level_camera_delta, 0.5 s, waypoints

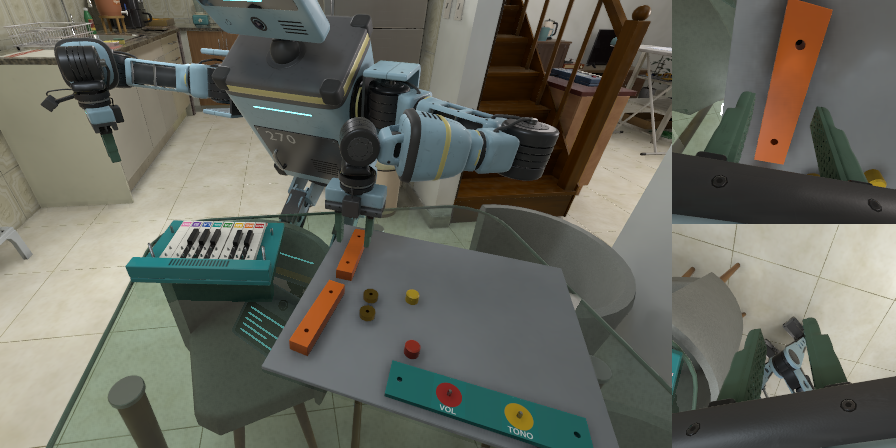R -547 343 816, 0 100 1, -61 0 79, 32. L 47 420 586, 1 100 1, 96 0 -29, 47. Base. Camera 479, 1 55 83, 100 -2 0

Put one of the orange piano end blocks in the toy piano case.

R500500500 L501525500500500500500 B500500500
